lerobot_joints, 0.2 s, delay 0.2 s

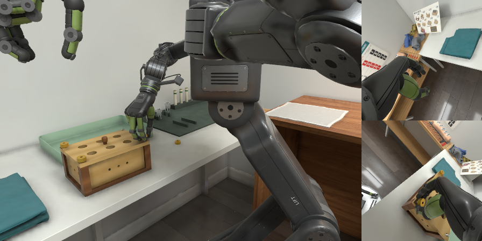R joints 71 32 -99 133 44 -56 37, 274 22 883, -1 0 -100, 30 95 0, 17, tips 15 29 124, 24 58 125, 6 64 125, -10 43 56, -22 42 51. L joints 94 125 -48 128 101 -93 26, 205 483 1180, 0 0 -100, -94 -35 0, 34, tips 15 -23 124, 23 -71 126, 6 -71 125, -10 -40 66, -22 -39 60. Torso joints 436. Base. Camera -26 768 1192, 22 -92 -31, -97 -22 -3
{"right_j1.pos": 71.5, "right_j2.pos": 32.5, "right_j3.pos": -99.3, "right_j4.pos": 132.9, "right_j5.pos": 44.5, "right_j6.pos": -55.7, "right_j7.pos": 37.1, "right_grip.pos": 18, "right_thumb_x.pos": 14.9, "right_thumb_y.pos": 28.9, "right_thumb_z.pos": 123.6, "right_index_x.pos": 24.1, "right_index_y.pos": 57.8, "right_index_z.pos": 124.8, "right_middle_x.pos": 6.3, "right_middle_y.pos": 63.8, "right_middle_z.pos": 125.1, "right_ring_x.pos": -10.3, "right_ring_y.pos": 43.1, "right_ring_z.pos": 56.0, "right_little_x.pos": -22.0, "right_little_y.pos": 41.5, "right_little_z.pos": 50.7, "left_j1.pos": 94.0, "left_j2.pos": 124.6, "left_j3.pos": -48.2, "left_j4.pos": 127.5, "left_j5.pos": 100.6, "left_j6.pos": -93.0, "left_j7.pos": 25.7, "left_grip.pos": 35, "left_thumb_x.pos": 15.5, "left_thumb_y.pos": -22.5, "left_thumb_z.pos": 124.1, "left_index_x.pos": 23.4, "left_index_y.pos": -71.4, "left_index_z.pos": 125.6, "left_middle_x.pos": 6.1, "left_middle_y.pos": -71.2, "left_middle_z.pos": 125.1, "left_ring_x.pos": -10.0, "left_ring_y.pos": -40.2, "left_ring_z.pos": 65.9, "left_little_x.pos": -21.7, "left_little_y.pos": -39.3, "left_little_z.pos": 59.7, "t1.pos": 435.9, "forward.pos": 0.0, "left.pos": 0.0, "turn_left.pos": 0.0}

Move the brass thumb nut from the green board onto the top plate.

{"right_j1.pos": 84.7, "right_j2.pos": 29.5, "right_j3.pos": -108.4, "right_j4.pos": 121.8, "right_j5.pos": 84.5, "right_j6.pos": -38.7, "right_j7.pos": -15.6, "right_grip.pos": 33, "right_thumb_x.pos": 14.8, "right_thumb_y.pos": 23.6, "right_thumb_z.pos": 123.6, "right_index_x.pos": 24.0, "right_index_y.pos": 68.6, "right_index_z.pos": 124.7, "right_middle_x.pos": 6.3, "right_middle_y.pos": 70.8, "right_middle_z.pos": 125.1, "right_ring_x.pos": -10.3, "right_ring_y.pos": 42.1, "right_ring_z.pos": 59.0, "right_little_x.pos": -22.0, "right_little_y.pos": 40.5, "right_little_z.pos": 53.7, "left_j1.pos": 94.0, "left_j2.pos": 124.6, "left_j3.pos": -48.2, "left_j4.pos": 127.6, "left_j5.pos": 100.6, "left_j6.pos": -93.0, "left_j7.pos": 25.7, "left_grip.pos": 35, "left_thumb_x.pos": 16.0, "left_thumb_y.pos": -23.0, "left_thumb_z.pos": 124.1, "left_index_x.pos": 23.5, "left_index_y.pos": -71.9, "left_index_z.pos": 125.6, "left_middle_x.pos": 6.1, "left_middle_y.pos": -71.4, "left_middle_z.pos": 125.1, "left_ring_x.pos": -10.1, "left_ring_y.pos": -40.4, "left_ring_z.pos": 65.5, "left_little_x.pos": -21.5, "left_little_y.pos": -39.3, "left_little_z.pos": 59.8, "t1.pos": 436.0, "forward.pos": 0.0, "left.pos": -0.1, "turn_left.pos": 0.0}
